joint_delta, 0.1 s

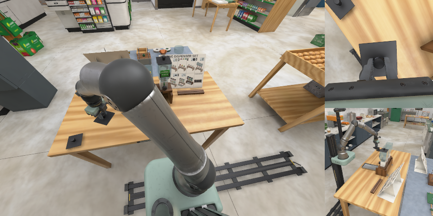R joints -55 30 -9 95 10 48 -23, 410 430 203, 5 13 -99, 90 -44 -1, 24. Torso joints 587. Base. Camera 5 138 740, 59 -10 -80, -16 -99 0

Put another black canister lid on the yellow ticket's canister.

R497463455489499558538476
